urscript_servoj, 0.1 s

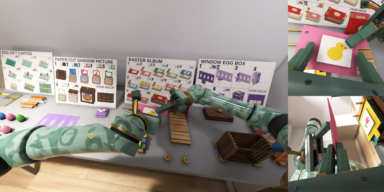R joints 44 64 -44 98 -51 79 -32, 450 -210 164, -5 99 -13, 14 -12 -98, 6. L joints 86 4 -88 116 52 -91 -81, 441 -161 173, 60 -56 -56, -67 -74 1, 82. Torso joints 262. Base. Head -22 39. Camera 178 -33 508, 72 -29 -63, -38 -93 0
servoj([0.7660, 1.1225, -0.7619, 1.7178, -0.8874, 1.3797, -0.5528]) # right
rq_move(241) # right
servoj([1.5047, 0.0692, -1.5403, 2.0231, 0.9066, -1.5862, -1.4095]) # left
rq_move(66) # left
set_torso([0.262])
set_base([0.000, 0.000, 0.0000])
set_head([-0.3878, 0.6804])

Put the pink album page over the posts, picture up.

rq_move(255) # right
servoj([1.5032, 0.0696, -1.5423, 2.0239, 0.8998, -1.5853, -1.4090]) # left
set_head([-0.3867, 0.6801])
